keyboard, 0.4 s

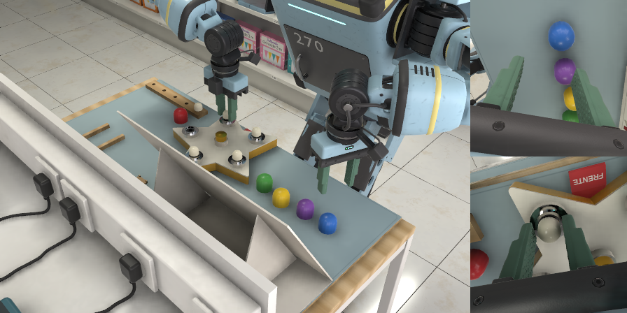R -29 741 1105, 1 100 0, 70 -1 -72, 29. L 195 691 775, -1 100 0, -93 -1 -38, 51. Base. Camera 809, -1 62 78, 100 1 0

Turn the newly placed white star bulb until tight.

R> f1 q26 x11
